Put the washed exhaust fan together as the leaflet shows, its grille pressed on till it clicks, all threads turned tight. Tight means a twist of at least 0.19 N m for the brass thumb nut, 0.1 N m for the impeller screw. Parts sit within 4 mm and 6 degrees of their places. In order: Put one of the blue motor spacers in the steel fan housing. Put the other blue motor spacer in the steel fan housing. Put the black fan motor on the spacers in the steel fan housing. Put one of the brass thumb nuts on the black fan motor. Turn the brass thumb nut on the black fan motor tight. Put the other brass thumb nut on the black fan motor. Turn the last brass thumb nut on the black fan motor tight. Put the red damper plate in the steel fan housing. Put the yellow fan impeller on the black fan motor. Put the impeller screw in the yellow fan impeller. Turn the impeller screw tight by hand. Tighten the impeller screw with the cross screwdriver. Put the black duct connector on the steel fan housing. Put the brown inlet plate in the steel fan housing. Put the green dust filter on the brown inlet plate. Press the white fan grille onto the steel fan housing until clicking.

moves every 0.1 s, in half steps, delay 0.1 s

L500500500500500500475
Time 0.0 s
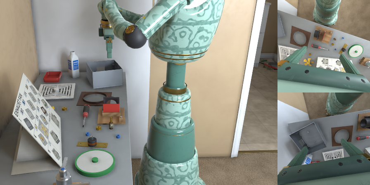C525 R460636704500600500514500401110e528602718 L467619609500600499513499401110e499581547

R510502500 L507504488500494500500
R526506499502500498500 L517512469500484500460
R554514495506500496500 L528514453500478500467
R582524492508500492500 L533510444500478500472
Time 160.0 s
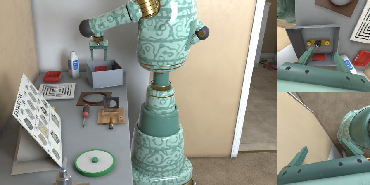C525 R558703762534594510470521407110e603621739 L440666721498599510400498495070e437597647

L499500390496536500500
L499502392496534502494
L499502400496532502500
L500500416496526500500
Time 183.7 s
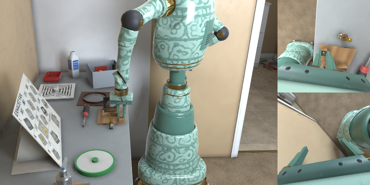C525 R591703765535594506458521412110e633621736 L482698595500600500400500503016e495573580

hold
hold
hold
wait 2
L500466500
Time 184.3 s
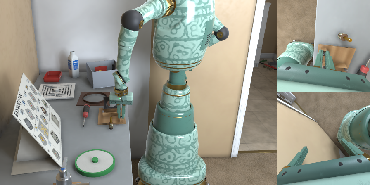C525 R591703765535594506458521412110e633621736 L482698595500600500400500503010e495573580

L498432502500496500500
L494406504502484502500
L488396509502474500500
L481402517500466500500
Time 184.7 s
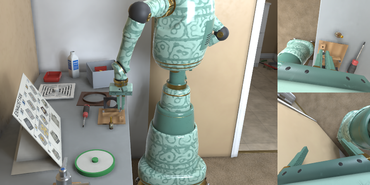C525 R591703765535594506458521412110e633621736 L481683595499600500400499495010e503563577

L471418531500464500500e542466494
L457444554500464498500
L441468575502464498500
L434484585500462500500
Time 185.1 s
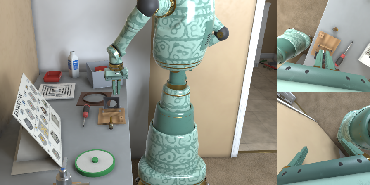C525 R591703765535594506458521412110e633621736 L474668604500600500405500470010e511555576

L432488587500462500500
L432488587500464500500
L434486587502464500500
L434486587502464500500
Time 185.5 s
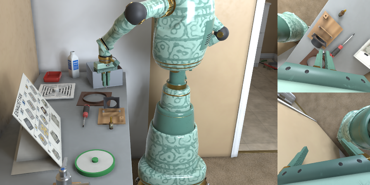C525 R591703765535594506458521412110e633621736 L459665623500600500417500445010e499564579

L434486587500464500500
L436488587500464500500
L438488589500462502500
L446490591500462502500e435536557
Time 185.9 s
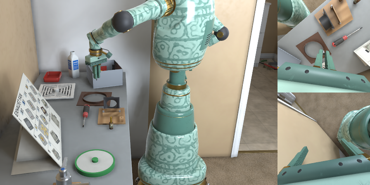C525 R591703765535594506458521412110e633621736 L445662642500600500435500424010e485575586

L456492592500464500500
L468492596500464500500
L483496599500464500500
L497498602500464500500
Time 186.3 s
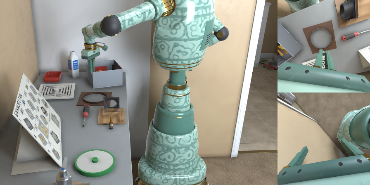C525 R591703765535594506458521412110e633621736 L437661662500600500457500410010e471582600

L507500604502464500500
L515502605502462500500
L519504607500462500500
L521504609500464500500
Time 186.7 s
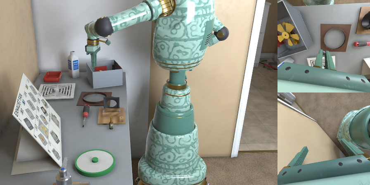C525 R591703765535594506458521412110e633621736 L438661685500600500484500401010e462588616

L521504609500464500500
L519502607502464500500
L519504607502462500500
L519506607502462500500
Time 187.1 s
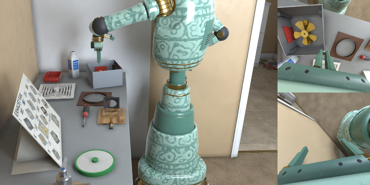C525 R591703765535594506458521412110e633621736 L443662708500600499510499401010e456591636

L521510605500464500500
L518522587500468500500
L515532565502474500500
L510524534502486502500
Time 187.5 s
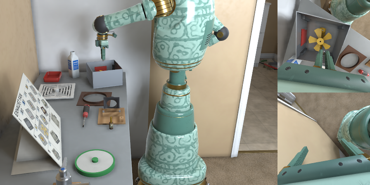C525 R591703765535594506458521412110e633621736 L447666729501600499535499406010e455594657

L502508510
hold
L500500498
hold
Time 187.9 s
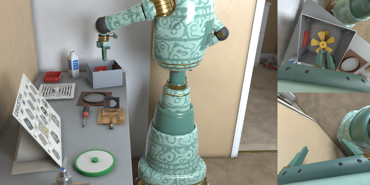C525 R591703765535594506458521412110e633621736 L447668732499600500539500408010e456596662

hold
hold
L496522502
L494546504
L496558502
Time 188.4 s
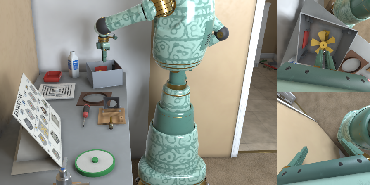C525 R591703765535594506458521412110e633621736 L447671732500600499539500408010e457597662

L498554502
L500540500
L500524500
L500510500
